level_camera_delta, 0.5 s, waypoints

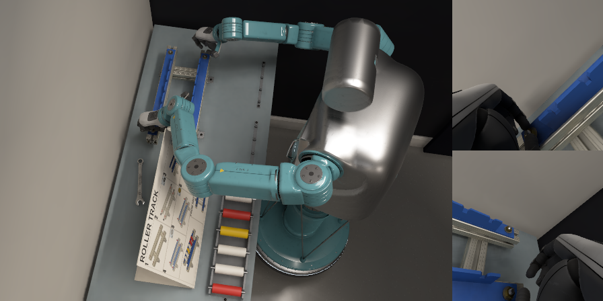R -15 1467 1079, 0 100 0, -76 0 65, 8, tips 17 30 106, 18 64 108, 7 43 74. L -191 1506 764, -2 100 -5, 99 1 -12, 2, tips 19 -34 106, 18 -58 107, 6 -43 71. Base. Camera 2365, 4 91 42, 100 -4 0

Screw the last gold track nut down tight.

R500500500500500500499t499500500i500499500m500500500 L495498499470569513499t500489494i502509496m500500495 B500500500
